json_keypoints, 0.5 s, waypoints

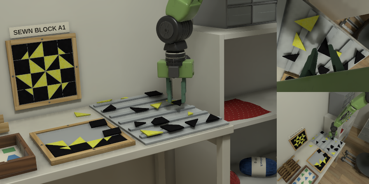R 792 -115 40, 0 0 -100, -97 -25 0, 34. Base. Camera 241 1071 442, 49 -83 -27, -87 -49 -5
{"arm": {"points": [791.4, -115.2, 160.0, 817.7, -108.3, 40.1, 765.8, -121.9, 39.9]}, "base": [0.0, 0.0, 0.000]}

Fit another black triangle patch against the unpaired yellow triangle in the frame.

{"arm": {"points": [879.4, 69.4, 159.6, 904.5, 75.5, 39.8, 856.0, 64.4, 39.4]}, "base": [0.1, 0.0, 0.000]}
